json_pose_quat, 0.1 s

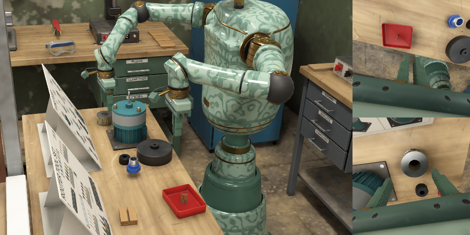R 519 -175 93, -1 0 -100, 11 -99 0, 81. L 393 385 241, 0 0 -100, 3 -100 0, 10. Base. Camera 822 1706 979, -27 -85 -45, -96 29 4
{"right": {"position": [0.519, -0.175, 0.093], "rotation": [0.000, 0.999, 0.054, -0.005], "gripper": 0.081}, "left": {"position": [0.393, 0.385, 0.241], "rotation": [0.001, -1.000, -0.015, 0.002], "gripper": 0.010}, "base": [0.000, 0.000, 0.000]}

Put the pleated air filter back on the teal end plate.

{"right": {"position": [0.526, -0.184, 0.068], "rotation": [0.000, 0.987, 0.158, 0.001]}, "left": {"position": [0.393, 0.386, 0.241]}}
